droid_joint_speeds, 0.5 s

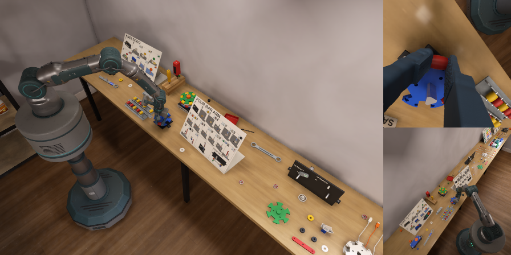R joints 87 74 76 7 38 -69, 81 -589 874, 7 15 -99, 40 90 17, 23. Torso joints 427. Base. Camera -1134 -637 2235, 64 -10 -77, -16 -99 -1

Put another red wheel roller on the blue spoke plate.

[0.00, 0.01, -0.02, 0.00, 0.03, 0.00, 0.57, 0.000, 0.000, 0.000, 0.000]
